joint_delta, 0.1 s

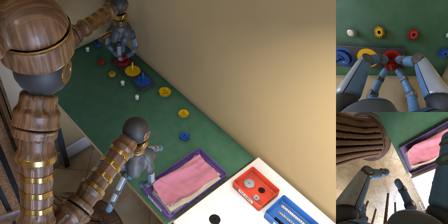R joints -53 -37 27 135 19 -99 91, 299 -213 974, -1 5 -100, 54 -84 -5, 28, tips 0 -24 179, 146 0 157, 0 24 179, -146 0 158. L joints 61 13 -33 77 7 -89 -57, 523 555 838, 0 0 -100, -88 47 0, 37, tips 0 27 179, 28 0 179, 0 -29 178, -29 0 178. Torso joints 623. Base. Camera 21 -1018 2297, 29 59 -75, 91 -41 3

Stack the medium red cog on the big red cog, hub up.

Rt500500500i500500500m500500500r500500500 L499500500493500508500485t500492497i487499494m500513495r511501495 B500500500
